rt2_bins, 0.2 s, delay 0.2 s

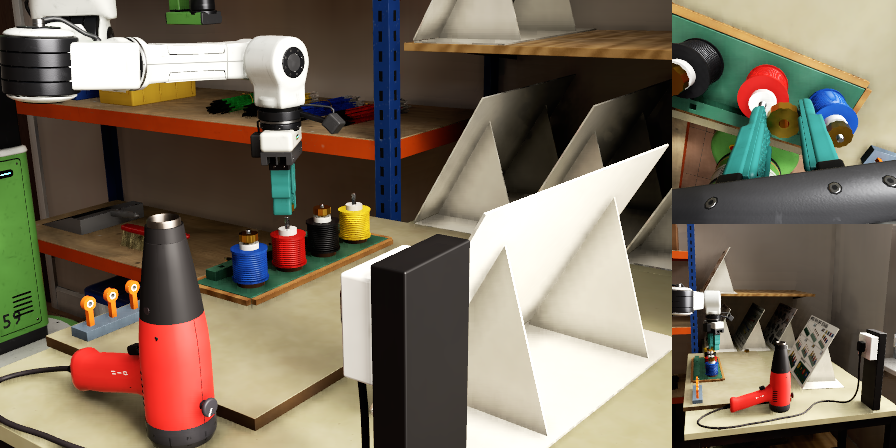R 735 62 141, 0 0 -100, 51 -86 0, 28. Base. Camera 1597 -908 484, -59 76 -28, 79 61 -3

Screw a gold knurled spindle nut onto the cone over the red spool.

0 125 132 127 128 128 164 255 128 128 128
